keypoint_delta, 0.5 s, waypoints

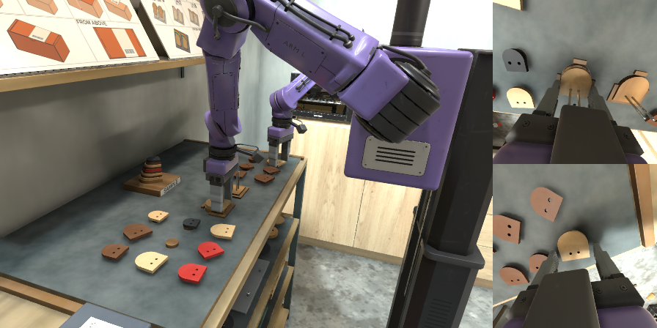R 133 408 1124, 1 100 0, 60 0 80, 69. L -46 404 786, 0 100 0, 32 0 95, 55. Base. Camera 443, 2 36 93, 100 -4 0

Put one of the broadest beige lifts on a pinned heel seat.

R500502500509500513490500487 L501503499503500511496500491 B500500500
